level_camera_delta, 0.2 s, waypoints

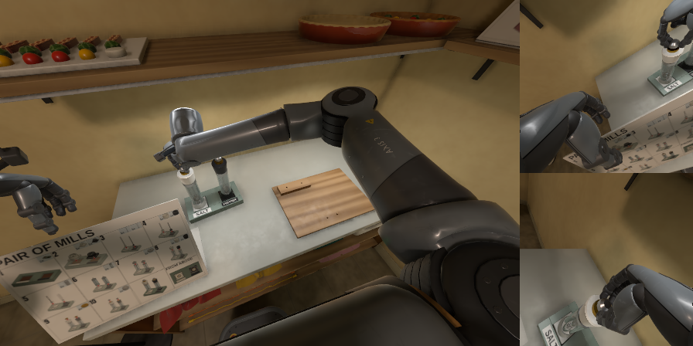R -267 424 424, 1 100 0, -77 0 64, 18, tips 16 29 123, 25 63 125, 6 63 125, -13 40 58. L -448 348 190, 18 94 -30, 50 -35 -79, 59, tips 17 -9 124, 27 -85 125, 6 -85 125, -16 -85 121. Base. Head -16 47. Camera 685, 0 73 68, 100 0 0

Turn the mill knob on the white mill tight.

R499499499500550501486t501510497i500495499m500494498r500501498 L500500500500500500501t500500500i500500500m500500500r500500500 B500500500
